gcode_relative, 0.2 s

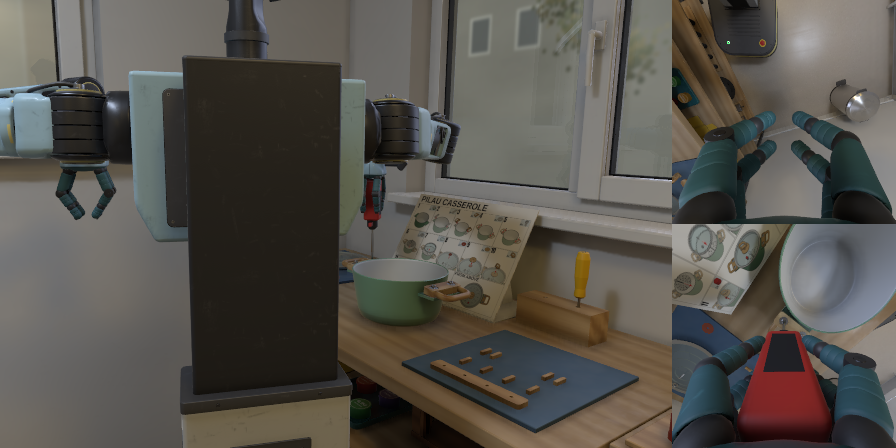R 578 -381 255, -1 0 -100, -86 50 1, 35, tips 18 -26 130, 19 26 130, -19 25 131, -19 -26 131. L 355 280 291, 0 0 -100, -1 100 0, 16, tips 19 16 131, 19 -16 131, -19 -16 131, -19 16 131. Base. Camera -795 90 446, 95 -26 -16, -26 -97 1

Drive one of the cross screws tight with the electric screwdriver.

T1 G91 G1 X0.1 Y0.1 Z-0.5 A0.0 B0.0 C0.0 S20.2
T2 G91 G1 X0.0 Y0.0 Z0.0 A0.0 B0.0 C0.0 S15.9
